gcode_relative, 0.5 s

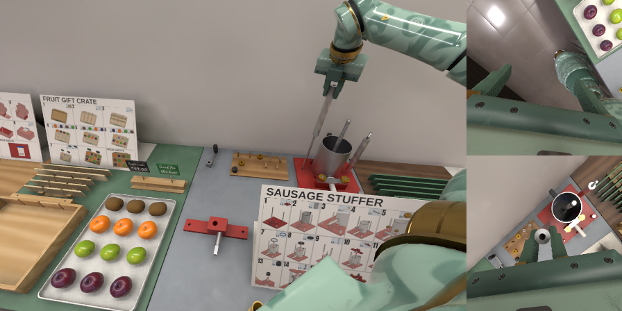R 444 -573 367, 14 -31 -94, -91 -41 0, 20. L 301 442 342, 1 0 -100, 0 -100 0, 110. Base. Camera 117 -41 625, 63 -36 -69, -49 -87 0

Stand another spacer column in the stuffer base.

T1 G91 G1 X0.2 Y0.2 Z-62.6 A0.0 B0.0 C0.0 S0.4
